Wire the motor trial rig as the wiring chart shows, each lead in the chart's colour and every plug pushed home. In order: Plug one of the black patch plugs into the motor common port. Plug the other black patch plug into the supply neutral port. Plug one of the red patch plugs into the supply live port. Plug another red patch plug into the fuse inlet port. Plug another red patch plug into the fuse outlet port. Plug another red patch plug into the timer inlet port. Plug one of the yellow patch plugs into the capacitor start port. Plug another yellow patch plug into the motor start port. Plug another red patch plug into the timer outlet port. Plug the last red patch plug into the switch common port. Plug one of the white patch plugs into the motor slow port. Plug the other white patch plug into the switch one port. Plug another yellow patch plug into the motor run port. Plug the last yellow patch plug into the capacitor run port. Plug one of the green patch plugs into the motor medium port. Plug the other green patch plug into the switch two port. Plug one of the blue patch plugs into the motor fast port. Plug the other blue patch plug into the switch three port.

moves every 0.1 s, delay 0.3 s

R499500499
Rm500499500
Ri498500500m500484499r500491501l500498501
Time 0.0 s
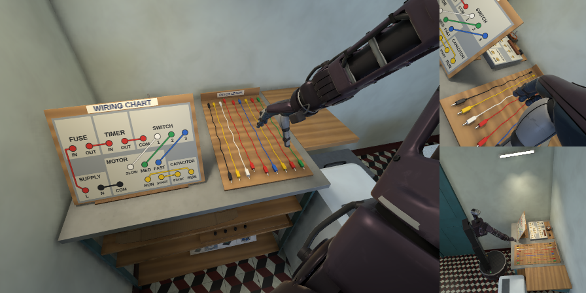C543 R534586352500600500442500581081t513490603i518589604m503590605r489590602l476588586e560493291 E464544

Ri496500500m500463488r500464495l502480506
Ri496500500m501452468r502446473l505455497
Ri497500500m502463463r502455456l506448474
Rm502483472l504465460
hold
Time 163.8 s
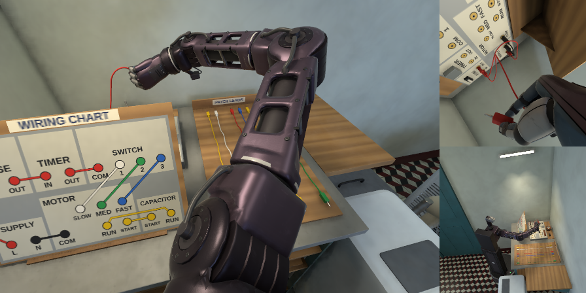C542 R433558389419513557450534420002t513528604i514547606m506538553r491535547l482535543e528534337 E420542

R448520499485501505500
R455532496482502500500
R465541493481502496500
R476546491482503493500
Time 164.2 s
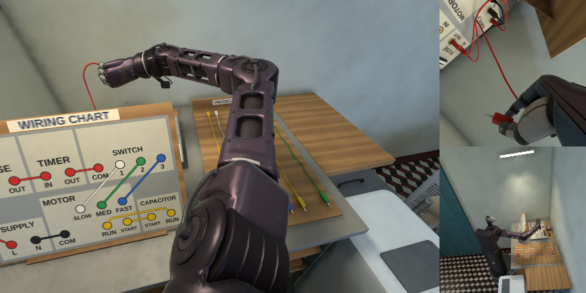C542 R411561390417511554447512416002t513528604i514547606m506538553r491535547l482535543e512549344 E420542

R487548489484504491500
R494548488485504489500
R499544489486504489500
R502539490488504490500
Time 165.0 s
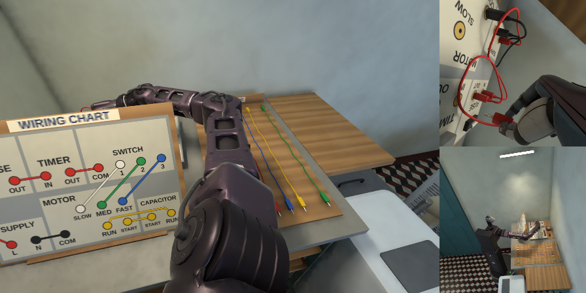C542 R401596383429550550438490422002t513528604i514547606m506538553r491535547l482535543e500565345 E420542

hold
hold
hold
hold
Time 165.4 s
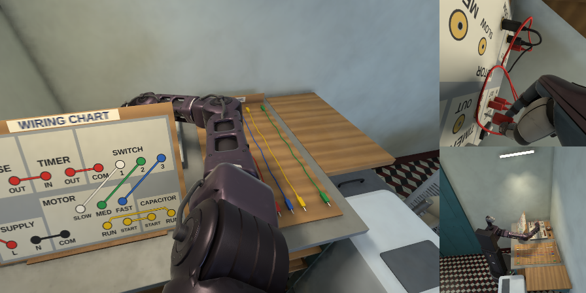C542 R402600382429550550438490422002t513528604i514547606m506538553r491535547l482535543e501565345 E420542

R501499500
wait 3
R496501492503500497500t502517494i503482492r500501499
R493503486506500494500
R495503488
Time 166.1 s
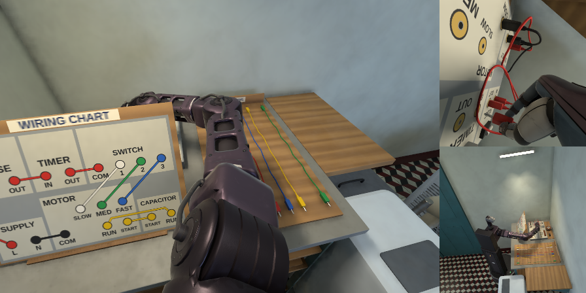C542 R402600383429550550438490422002t513528604i514547606m506538553r491535547l482535543e501565345 E420542

R499504495t503517494
R502504500
R505502502
R511500505
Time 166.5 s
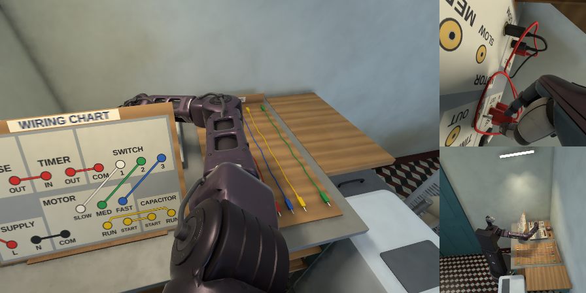C542 R400602379432551552438497422002t513529604i516547606m506538553r492536547l482535543e501565345 E420542

R516498508
R515499508
R511499506
R507500504
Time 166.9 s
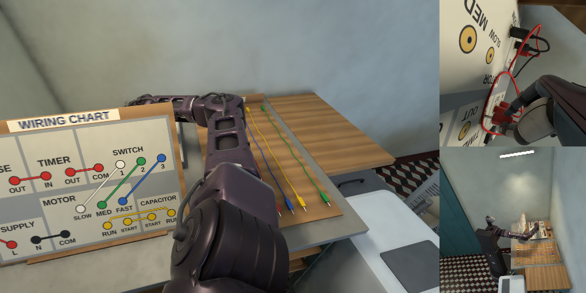C542 R404603382432551552438497422002t513529604i516547606m506538553r492536547l482535543e503563345 E420542

R505499502t505517493i501481491
R500500499
R496499496
R493499494t502517494i502482492
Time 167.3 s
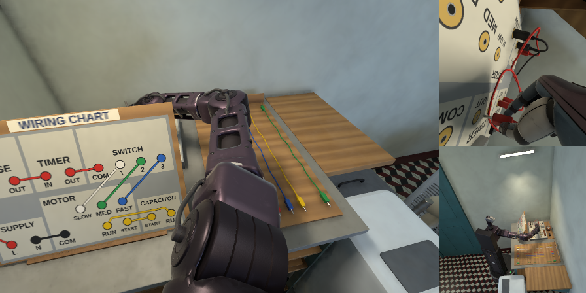C542 R408603384432551552438497422002t513528604i516547606m506538553r492536547l482535543e505561345 E420542

R492499494
R492500494
R493500495t499517494i499481491
R494498496
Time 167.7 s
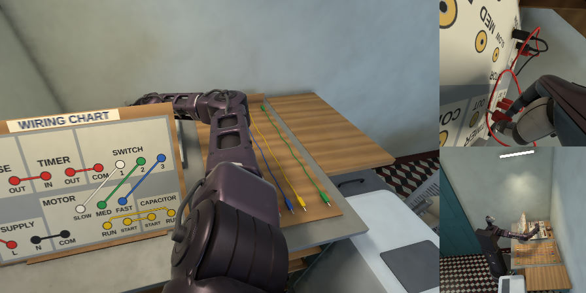C542 R406603382432551552438497422002t517528604i518547606m506538553r492536547l482535543e504562345 E420542

R495495497t502518494
R496494500
R496493502t505518493
R497495502
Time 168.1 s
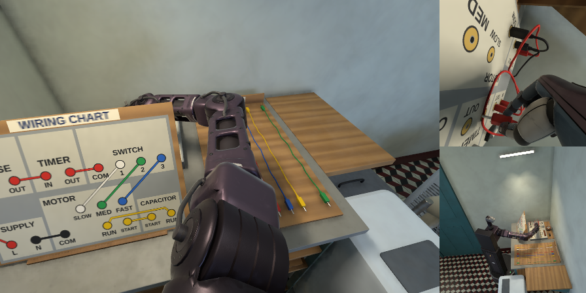C542 R403602381432551552438497422002t513528604i517547606m506538553r492536547l482535543e502563345 E420542

hold
hold
hold
hold
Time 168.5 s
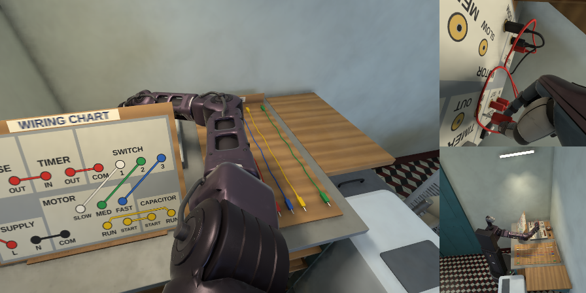C542 R402600382432551552438497422002t515528604i516547606m506538553r492536547l482535543e501564345 E420542

R497501493500500504500
R496503488499500508500
R497505489499500507500
R499505495500500503500
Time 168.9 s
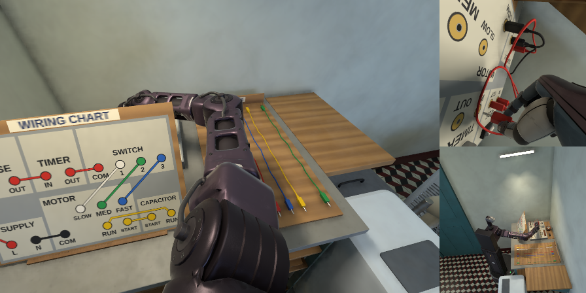C542 R402600381431550552438496422002t515528604i516547606m506538553r492536547l482535543e501564345 E420542

R502503498
R505501500
R508500502
R509500503
